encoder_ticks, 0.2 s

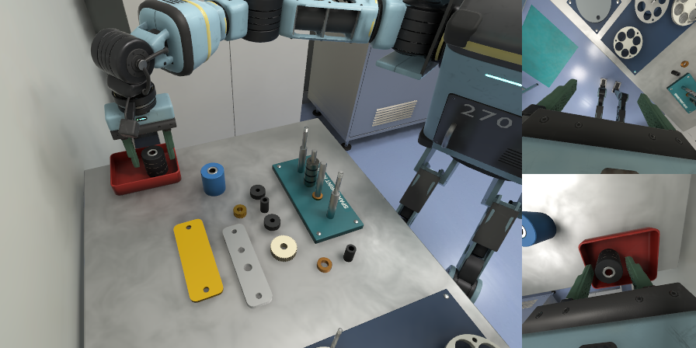R joints 128 56 -97 59 -86 92 -57, 588 -530 45, 0 -1 -100, 87 -50 0, 58. L joints 151 30 -95 95 -63 98 -114, 483 130 216, 0 0 -100, 0 -100 0, 110. Torso joints 364. Base. Camera 837 -53 491, -55 -44 -71, -63 77 1
3507,2686,943,2716,1066,3098,1394,58,3766,2392,966,3129,1336,3165,746,110,364,0,0,2048

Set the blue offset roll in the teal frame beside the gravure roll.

3531,2681,932,2710,1073,3114,1391,58,3761,2393,964,3131,1334,3161,746,110,366,0,0,2048
